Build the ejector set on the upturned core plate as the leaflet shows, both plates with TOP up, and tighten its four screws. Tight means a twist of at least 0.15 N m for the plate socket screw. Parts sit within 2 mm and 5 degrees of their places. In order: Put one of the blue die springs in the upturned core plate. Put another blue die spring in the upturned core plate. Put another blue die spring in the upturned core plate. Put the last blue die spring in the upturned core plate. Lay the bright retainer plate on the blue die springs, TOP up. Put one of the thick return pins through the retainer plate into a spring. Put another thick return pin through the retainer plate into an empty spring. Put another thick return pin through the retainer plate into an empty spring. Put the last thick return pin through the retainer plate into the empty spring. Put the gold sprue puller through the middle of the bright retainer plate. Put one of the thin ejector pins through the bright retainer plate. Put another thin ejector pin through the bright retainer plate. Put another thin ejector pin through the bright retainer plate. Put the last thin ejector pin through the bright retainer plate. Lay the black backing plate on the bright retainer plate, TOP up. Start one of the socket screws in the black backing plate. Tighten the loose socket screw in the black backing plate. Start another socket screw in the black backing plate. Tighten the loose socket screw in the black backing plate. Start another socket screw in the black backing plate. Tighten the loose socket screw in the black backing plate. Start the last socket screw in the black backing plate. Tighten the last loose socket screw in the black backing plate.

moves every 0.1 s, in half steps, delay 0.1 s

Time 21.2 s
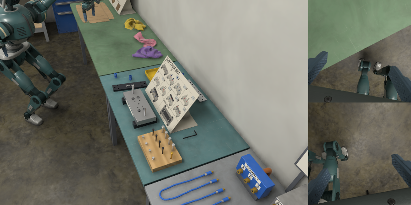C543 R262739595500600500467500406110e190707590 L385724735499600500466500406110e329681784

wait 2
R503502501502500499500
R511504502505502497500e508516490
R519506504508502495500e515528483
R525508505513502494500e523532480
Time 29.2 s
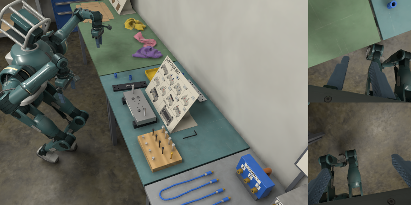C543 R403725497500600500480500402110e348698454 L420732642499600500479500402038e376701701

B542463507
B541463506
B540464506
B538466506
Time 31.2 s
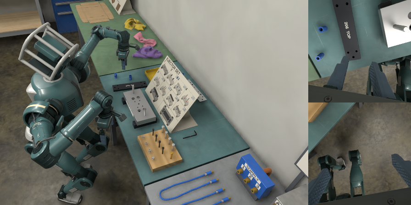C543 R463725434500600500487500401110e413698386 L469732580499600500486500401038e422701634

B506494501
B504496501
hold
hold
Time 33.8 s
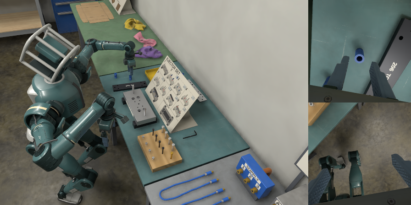C543 R465725432500600500487500401110e415698383 L475769614500600500538500407038e406729639

L498528501
L500526500
L500524500
L500516500
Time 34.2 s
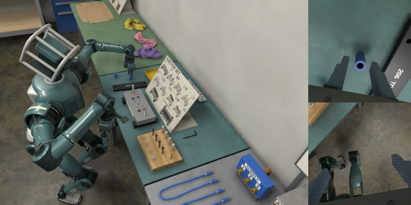C543 R465725432500600500487500401110e415698383 L475776614500600500538500407038e405730639

hold
hold
L500498500500500500462
hold
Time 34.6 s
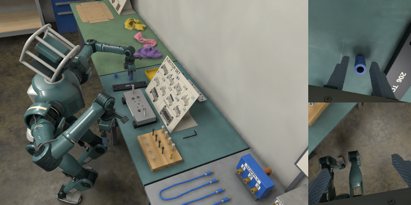C543 R465725432500600500487500401110e415698383 L475778614500600500538500407038e404730639

L500500500
hold
hold
hold
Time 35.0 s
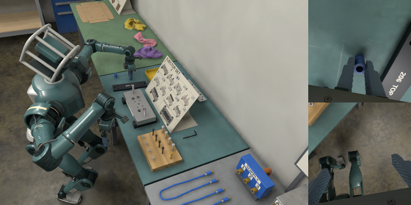C543 R465725432500600500487500401110e415698383 L475778614500600500538500407018e404730639

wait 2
L502476499
L502448496
L507428481
L509422463
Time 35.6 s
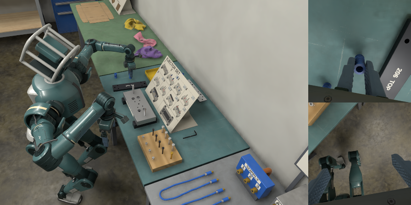C543 R465725432500600500487500401110e415698383 L475770613500600500538500407018e407728639

L515424442
L521430429
L524434423
L523438418
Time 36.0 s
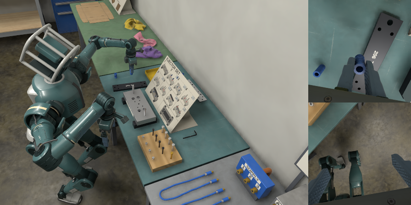C543 R465725432500600500487500401110e415698383 L478756602500600501538501407018e415721637

L523448414
L524462408
L525480403e559444459
L524498401e559450455
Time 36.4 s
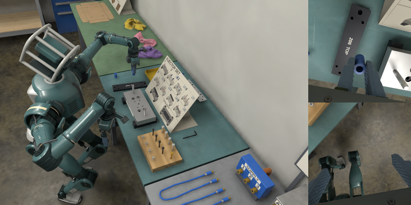C543 R465725432500600500487500401110e415698383 L483745584499600501538501407018e429708631

L522516402e558464453
L522534405e558476450
L521544408e558480446
L520548413
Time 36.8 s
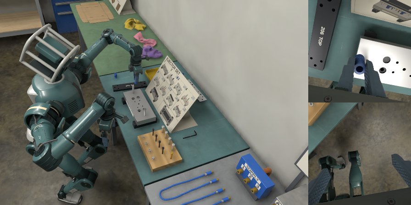C543 R465725432500600500487500401110e416698383 L489749560499600501538501407018e446698617

L516542430
L512534449
L507518474
L502506492
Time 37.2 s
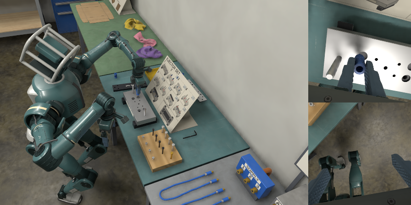C543 R465725432500600500487500401110e415698383 L492757546499600500538501407018e453698609

hold
hold
L499508503
L499518503
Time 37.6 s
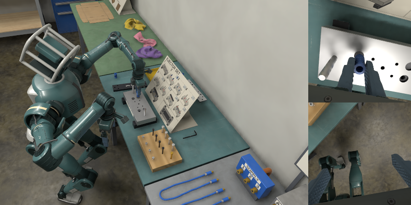C543 R465725432500600500487500401110e415698383 L492757545500600500538500407018e453698609

L499520503
L500514500
L500508500
L500502500
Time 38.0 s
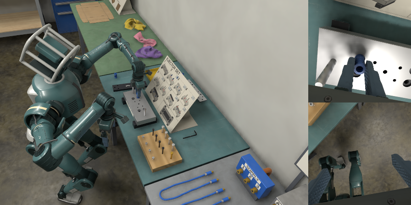C543 R465725432500600500487500401110e415698383 L492761546500600500538500407018e454700610

hold
hold
L500502500
L500506500
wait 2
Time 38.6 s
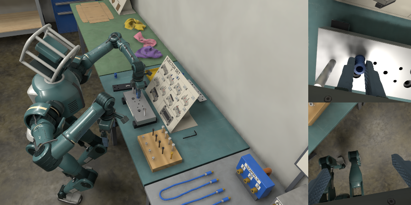C543 R465725432500600500487500401110e415698383 L492762546500600500538500407018e454700610

L500502500500500500511
hold
hold
hold
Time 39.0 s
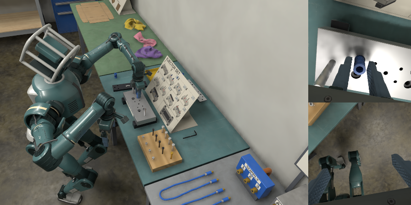C543 R465725432500600500487500401110e415698383 L492762546500600500538500407029e454700610

L500496500
L500474500
L500448500
L495430508e485472503
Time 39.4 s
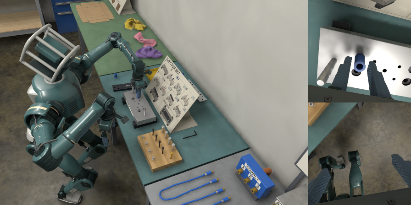C543 R465725432500600500487500401110e415698383 L492758546500600500538500407029e454699610

L487426520500500500509e474474515
L471450547e462496537
L458480570e447516558
L451506582e436532567
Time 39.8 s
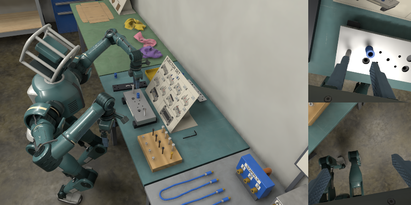C543 R465725432500600500487500401110e415698383 L486745555500600500538500407038e445697617

L447524584e432546568
L448532586e427556564
L448532586
L446532585
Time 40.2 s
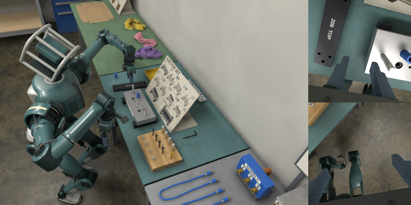C543 R465725432500600500487500401110e415698383 L476750571500600500538500407038e433705628

L447532587
L448532586
L448532586
L447532587
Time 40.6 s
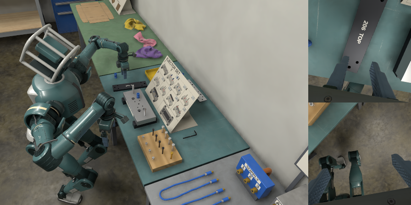C543 R465725432500600500487500401110e415698383 L464757590500600499538499407038e414722638

L448532586
L448532586e403548494
L449530583e402522489
L457526573e414502489
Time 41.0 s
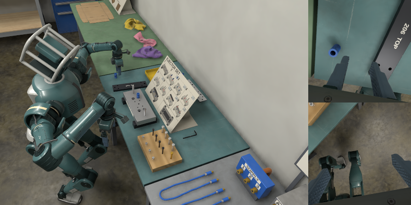C543 R465725432500600500487500401110e415698383 L453764608500600499538499407038e393737638

L468520557e436492489
L483510533e465490494
L495504510
hold
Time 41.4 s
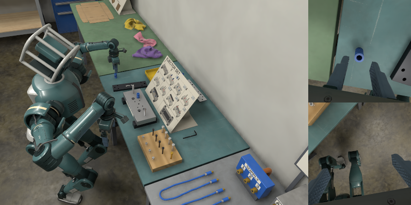C543 R465725432500600500487500401110e415698383 L447768618500600500538500407038e378736636

L500500500
L500502500
L500516500e494492499
L501530502e487482499
L501532502e487482499
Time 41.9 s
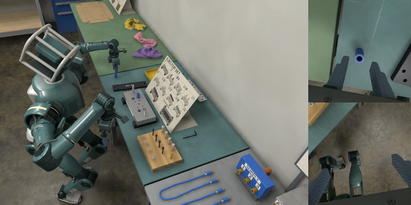C543 R465725432500600500487500401110e415698383 L447769618500600500538500407038e378736636

L500528500e487488499
L500526500e490486499
L500524500e493484500
L500514500
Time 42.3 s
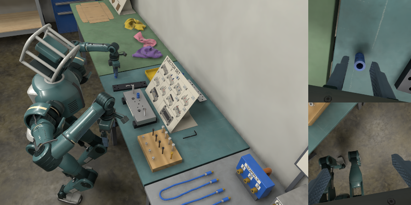C543 R465725432500600500487500401110e415698383 L447776618500600500538500407038e375732636

L500504500
hold
L500500500500500500462
hold
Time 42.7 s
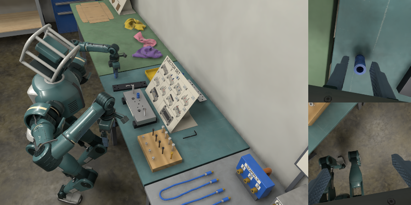C543 R465725432500600500487500401110e415698383 L447778619500600500538500407036e375731636

hold
hold
hold
hold
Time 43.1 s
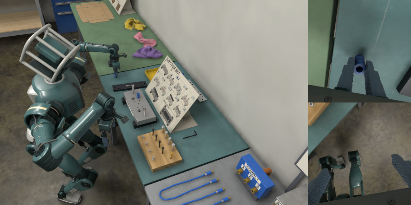C543 R465725432500600500487500401110e416698383 L447778619500600500538500407018e375731636

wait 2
L502474499
L502446496
L505430490e519474507
L511426476e528460510
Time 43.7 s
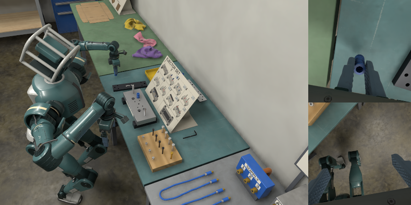C543 R465725432500600500487500401110e416698383 L447770618500600500538500407018e376731636

Re497498499 L521430455498500501500e549462513
L531438434e573476510
L539456420e595492510
L543468412
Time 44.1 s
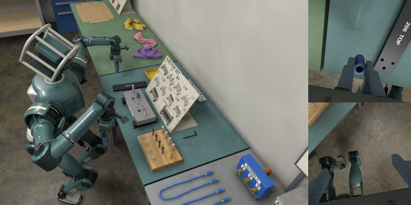C543 R465725432500600500487500401110e415698383 L453755607500600500538500407018e386723639

L543476408
L543478405
L543480408
L544478407
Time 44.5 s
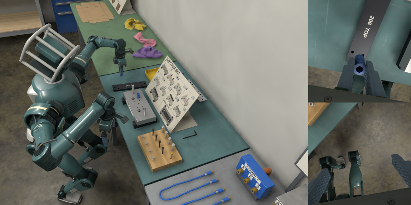C543 R465725432500600500487500401110e415698383 L462750587500600500538500407018e411722638

L546478408e612486456
L544478407500500500500e607482448
L544478407e597470440
L544480407e581458438
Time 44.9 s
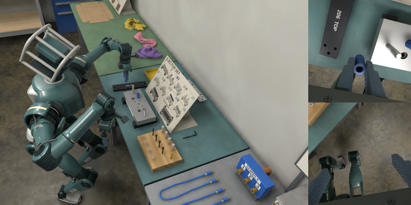C543 R465725432500600500487500401110e415698383 L472745567499600500538501407018e437719629

L544486407e570454435
L542502411e563470435
L534532431
L524556453
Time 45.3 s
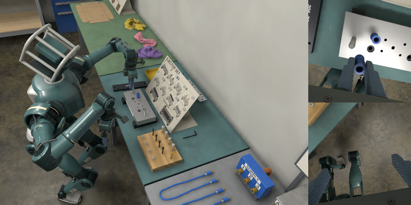C543 R465725432500600500487500401110e415698383 L482744547499600501538501407018e453711614

L514562477
L505556492
L500532500
L500510500
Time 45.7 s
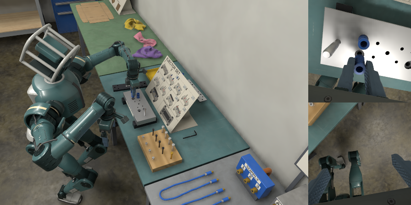C543 R465725432500600500487500401110e415698383 L484757542499600500538500407018e457716611

hold
hold
L501510502
L501520502
L501520502
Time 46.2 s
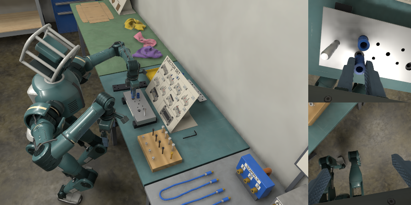C543 R465725432500600500487500401110e415698383 L484758542500600500538500407018e457716611

L500514500
L500508500
hold
hold
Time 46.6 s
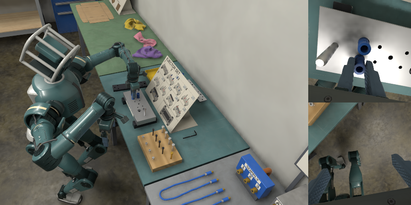C543 R465725432500600500487500401110e415698383 L484761542499600500538500407018e457718611

hold
L500502500
L500506500
hold
hold
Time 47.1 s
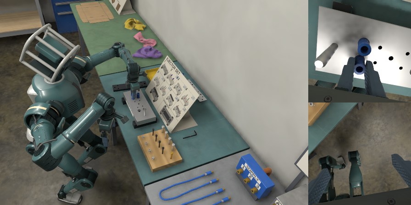C543 R465725432500600500487500401110e415698383 L484762542500600500538500407018e457718611

L500502500500500500511
hold
hold
hold
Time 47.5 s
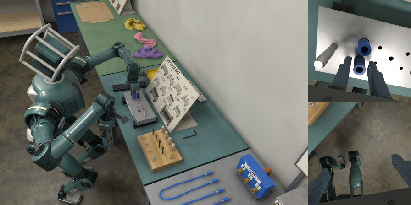C543 R465725432500600500487500401110e415698383 L484762542500600500538500407029e457718611

L500496500
L500472500
L500444500500500500509
L500420500
L500408500e498446489
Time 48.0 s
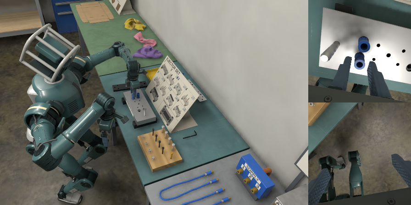C543 R465725432500600500487500401110e415698383 L485754543500600500538500407038e458714610

L500416500e493438490
L499436498e492448491
L500468500e496472493
L500490500
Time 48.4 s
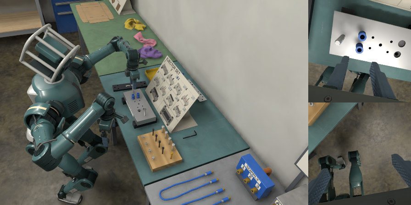C543 R465725432500600500487500401110e415698383 L485738542500600500538500407038e456704608

hold
hold
hold
B500503494
B499509484
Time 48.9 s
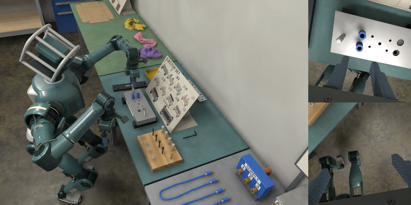C543 R465725432500600500487500401110e415698383 L484737542500600500538500407038e456704608

B499515472
B499521461
B499526452
B498530445
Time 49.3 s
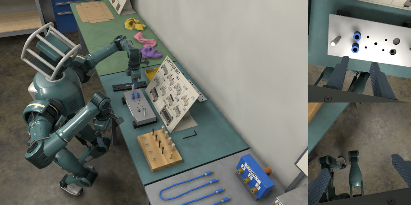C543 R458725431500600500478500403110e401698388 L488737539500600500529500404038e469704607

B498533440
B499534436
B499534435
B499534436
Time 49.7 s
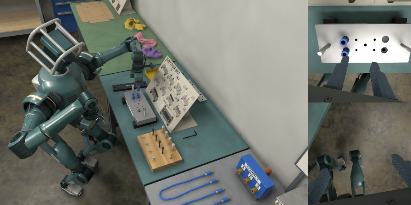C543 R446725432500600500462500407110e386698397 L493737534500600500513500401038e483704605

B499532441
B499529446
B498525453
L500500500 B498520463
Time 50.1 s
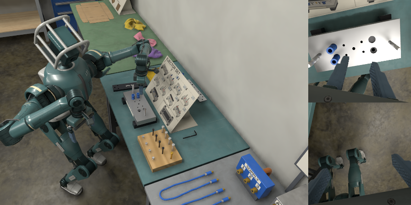C543 R433725435500600500446500416110e367698411 L498737526499600500494500400038e501704598

B499514473
B500508485
hold
hold
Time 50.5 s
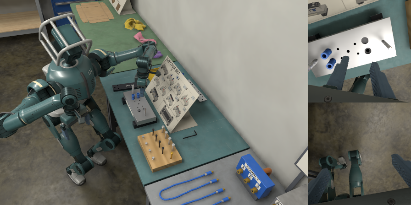C543 R427725437500600500439500421110e359698419 L500737522500600500486500401038e509704593

hold
hold
hold
L501510531
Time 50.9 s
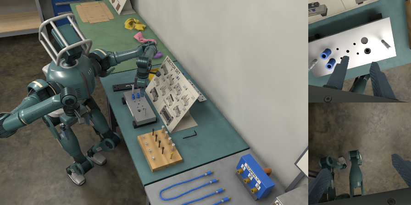C543 R428725437500600500439500421110e360698419 L500737522500600500486500401038e509704593

L503520563
L503526589500498500500
L503530600
L504532605
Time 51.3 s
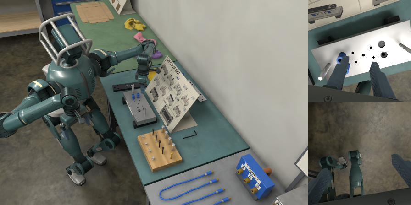C543 R428725437500600500439500421110e360698419 L500742537500600500487500401038e507708605

L502532606500498500500
L501532604
L504532605501498502500
L505532607
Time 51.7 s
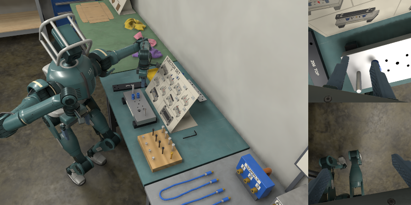C543 R427725437500600500439500421110e360698419 L501750563500600499488499401038e493719634

L504532605
L504532605502498499500
L504532605e400540567
L502534606500498500500e394528557
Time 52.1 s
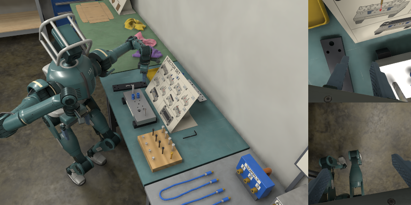C543 R427725437500600500439500421110e360698419 L501757586500600500489500401038e472727651

L504534605e392504546
L506532605503498501500e395478537
L510530603502498499500e403468527
L523530602e426476515
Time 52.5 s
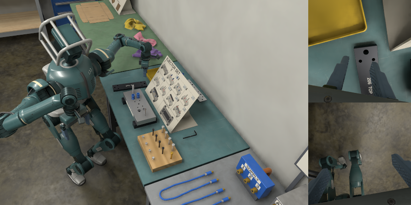C543 R427725437500600500439500421110e359698419 L502764609499600500490499400038e449725659

L537528598502496499500e459492507
L552522576500486500500
L561516553500476500500
L569510534502468499500
